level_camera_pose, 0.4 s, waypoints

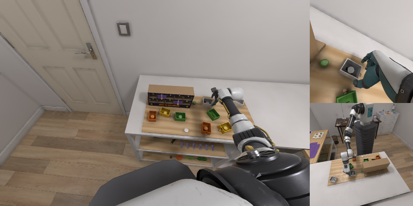R 420 684 564, -14 99 4, 26 0 97, 42, tips 15 7 124, 15 86 126, 6 44 74, -10 40 66, -21 39 59. Base. Camera 745, 0 78 62, 100 0 0
R605671391486599504526500597042t500500500i500500500m500500500r500500500l500500500 B500500500

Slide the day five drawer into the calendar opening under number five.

R605677392486599503526500597043l501500499
